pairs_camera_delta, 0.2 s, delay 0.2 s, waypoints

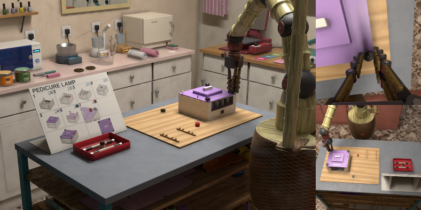R 390 -84 2496, 0 95 32, 81 -19 55, 25. Base. Camera 844, 0 -95 -31

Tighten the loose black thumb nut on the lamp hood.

position x=-1 y=-1 z=-1 rotation rx=-0.1 ry=+0.9 rz=+0.3 grip=+10 | base forward=+1 left=+1 turn_left=+0.0
